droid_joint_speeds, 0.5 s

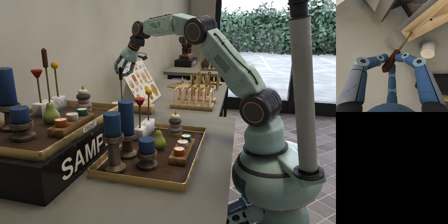R joints 49 29 59 20 52 -141, 516 -497 211, 45 -30 -84, 11 95 -28, 17, tips 0 -18 146, 14 8 145, -14 8 145. Torso joints 110. Base. Camera 391 941 428, -8 -95 -29, -100 8 1

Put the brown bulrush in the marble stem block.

[0.02, 0.01, -0.22, -0.03, 0.20, 0.06, 0.98, 0.000, 0.000, 0.000, 0.000, 0.000, 0.000, 0.000, 0.000, 0.000, 0.000, 0.000, 0.000, 0.000]
